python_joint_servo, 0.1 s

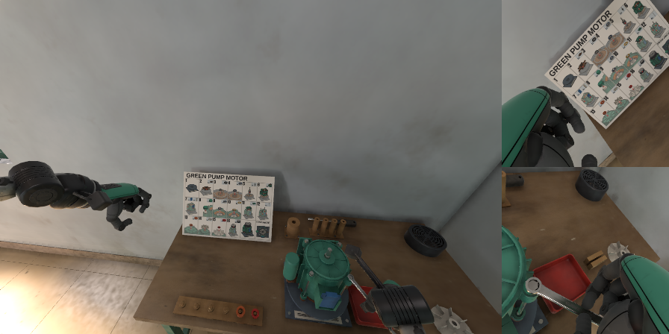R joints -23 12 -5 132 -19 -90 71, 322 -273 203, 8 14 -99, 50 -86 -8, 0, tips 18 35 106, 19 55 108, 6 44 66, -10 41 59, -22 41 53. L joints 33 105 -46 128 78 -38 25, 388 350 371, 0 0 -100, -98 21 0, 15, tips 17 -26 106, 18 -68 108, 6 -44 74, -10 -40 66, -21 -39 59. Torso joints 436. Base. Camera 89 10 756, 83 9 -55, 11 -99 0
right.servo_j([-0.396, 0.214, -0.083, 2.312, -0.325, -1.576, 1.234])
right.gripper.move(0.000)
right.move_thumb(0.018, 0.035, 0.106)
right.move_index(0.019, 0.055, 0.108)
right.move_middle(0.006, 0.044, 0.066)
right.move_ring(-0.010, 0.041, 0.059)
right.move_little(-0.022, 0.041, 0.053)
left.servo_j([0.572, 1.838, -0.795, 2.238, 1.356, -0.655, 0.435])
left.gripper.move(0.015)
left.move_thumb(0.017, -0.026, 0.106)
left.move_index(0.018, -0.068, 0.108)
left.move_middle(0.006, -0.044, 0.074)
left.move_ring(-0.010, -0.040, 0.066)
left.move_little(-0.021, -0.039, 0.059)
torso.move(0.436)
base.move(0.000, 0.000, 0.000)

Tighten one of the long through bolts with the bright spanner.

right.servo_j([-0.317, 0.216, -0.120, 2.289, -0.362, -1.709, 1.182])
right.move_thumb(0.018, 0.036, 0.105)
right.move_index(0.020, 0.051, 0.106)
right.move_little(-0.021, 0.041, 0.054)
left.move_thumb(0.017, -0.026, 0.107)
left.move_little(-0.021, -0.040, 0.059)
